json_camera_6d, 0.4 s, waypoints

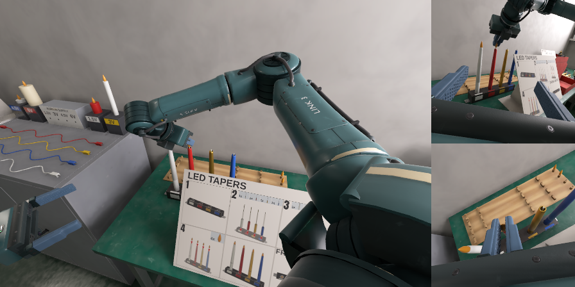R -88 -7 580, 38 24 89, 84 31 -44, 10. L -336 145 414, 80 -39 45, 59 49 -63, 110. Base. Head -39 34. Camera 614, 0 -83 -56
{"right": {"position": [-0.088, -0.007, 0.580], "rotation": [0.382, -0.920, 0.082, 0.842, 0.310, -0.441], "gripper": 0.010}, "left": {"position": [-0.336, 0.145, 0.414], "rotation": [-0.028, -0.775, -0.632, 0.595, 0.495, -0.633], "gripper": 0.110}, "base": [0.000, 0.000, 0.000], "head": [-0.684, 0.600]}

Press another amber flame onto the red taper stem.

{"right": {"position": [-0.088, -0.003, 0.583], "rotation": [0.383, -0.920, 0.083, 0.842, 0.310, -0.441], "gripper": 0.000}, "left": {"position": [-0.336, 0.145, 0.414], "rotation": [-0.028, -0.775, -0.632, 0.595, 0.495, -0.633], "gripper": 0.110}, "base": [0.000, 0.000, 0.000], "head": [-0.683, 0.600]}
